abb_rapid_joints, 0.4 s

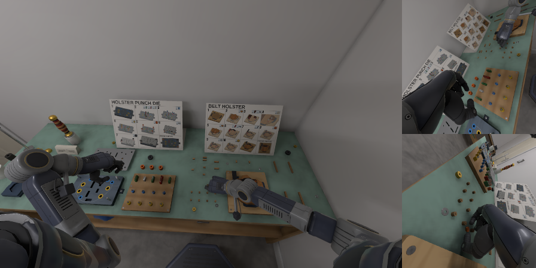R joints 56 40 -119 81 48 -22 -49, 427 -57 -1, 40 -4 -91, 10 99 0, 12, tips 17 28 106, 17 67 107, 7 43 73, -10 41 63, -22 40 57. L joints 63 19 -16 109 48 -115 -60, 359 356 233, 0 0 -100, -78 63 0, 10, tips 17 -29 107, 18 -65 108, 6 -44 74, -10 -40 66, -22 -39 59. Torso joints 730. Base. Head 3 48. Camera 112 5 769, 67 3 -74, 5 -100 0
T_ROB_R: MoveAbsJ [56.4,40.1,-118.6,81.3,48.2,-22.3,-49.1], vmax, fine, tool0;
T_ROB_R: g_MoveTo 12.0;
T_ROB_R: Set_thumb [17.4,28.0,106.3];
T_ROB_R: Set_index [17.3,66.6,107.5];
T_ROB_R: Set_middle [6.5,43.5,73.3];
T_ROB_R: Set_ring [-10.2,41.3,63.5];
T_ROB_R: Set_little [-21.6,40.5,57.1];
T_ROB_L: MoveAbsJ [62.9,19.4,-16.2,109.4,47.9,-115.0,-60.1], vmax, fine, tool0;
T_ROB_L: g_MoveTo 10.4;
T_ROB_L: Set_thumb [17.3,-28.8,106.5];
T_ROB_L: Set_index [17.8,-64.8,108.0];
T_ROB_L: Set_middle [6.3,-43.5,74.2];
T_ROB_L: Set_ring [-10.1,-40.1,66.0];
T_ROB_L: Set_little [-21.6,-39.2,59.2];
Set_torso [729.6];
Set_base [0.0,0.0,0.0];
Set_head [3.0,48.0];

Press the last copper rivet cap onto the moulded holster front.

T_ROB_R: MoveAbsJ [54.6,42.7,-117.9,82.3,53.0,-24.1,-48.9], vmax, fine, tool0;
T_ROB_R: g_MoveTo 11.8;
T_ROB_R: Set_index [17.2,66.0,107.4];
T_ROB_R: Set_middle [6.5,43.5,74.3];
T_ROB_R: Set_ring [-10.0,40.3,65.2];
T_ROB_R: Set_little [-21.7,39.4,58.9];
T_ROB_L: g_MoveTo 10.5;
T_ROB_L: Set_thumb [17.3,-28.7,106.5];
T_ROB_L: Set_index [17.8,-64.7,107.9];
T_ROB_L: Set_middle [6.3,-43.7,73.6];
T_ROB_L: Set_ring [-10.4,-40.5,65.4];
T_ROB_L: Set_little [-21.2,-38.8,58.9];
Set_head [3.1,48.0];
